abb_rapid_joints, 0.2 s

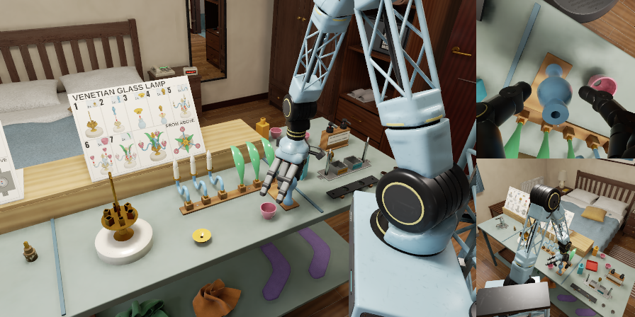R joints 41 24 -8 136 12 21 -128, 357 -316 951, 1 3 -100, 36 93 3, 67, tips 0 -47 176, 30 125 157, 0 44 178, -30 124 157. Torso joints 567. Base. Camera 283 652 1651, 22 -81 -54, -96 -27 1
MoveAbsJ [40.8,23.9,-7.6,136.4,12.2,21.1,-128.0], vmax, fine, tool0;
g_MoveTo 67.2;
Set_thumb [0.0,-46.7,175.8];
Set_index [30.3,124.7,156.7];
Set_middle [0.0,43.8,177.7];
Set_ring [-30.3,124.5,157.1];
Set_torso [567.4];
Set_base [0.0,0.0,0.0];

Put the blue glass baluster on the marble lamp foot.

MoveAbsJ [40.8,23.7,-7.6,136.4,11.9,21.3,-128.2], vmax, fine, tool0;
g_MoveTo 55.9;
Set_thumb [0.0,-39.6,175.8];
Set_index [30.3,124.6,156.9];
Set_middle [0.0,37.3,177.7];
Set_ring [-30.3,124.4,157.1];
Set_base [0.2,0.0,0.0];
